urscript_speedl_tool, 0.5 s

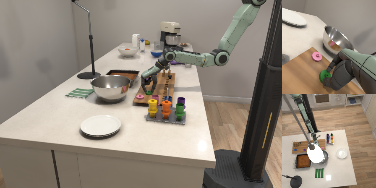R 49 527 1355, 0 100 0, -100 0 7, 13, tips 19 31 149, 21 74 150, 9 53 79, -13 50 71. Base. Camera 588, 0 38 92, 100 0 0

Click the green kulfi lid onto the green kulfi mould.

speedl(in_tool([0.025, -0.020, -0.062, 0.00, 0.00, -0.02]), a=5)
rq_move(255)
set_thumb([0.000, -0.015, 0.003])
set_index([-0.002, 0.012, 0.004])
set_middle([-0.001, 0.002, -0.003])
set_ring([0.000, 0.002, -0.006])
set_base([0.000, 0.000, 0.000])
